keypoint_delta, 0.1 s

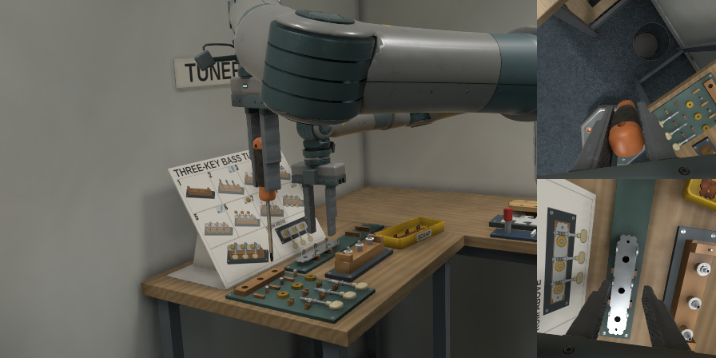R 108 401 1403, 2 100 0, 81 -1 -59, 46. L -14 176 913, 1 100 0, -44 0 90, 33. Base. Camera 475, -1 19 98, 100 6 0

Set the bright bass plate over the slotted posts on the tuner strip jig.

R492516498498499499499500500 L501499500503501492495501509 B500500500
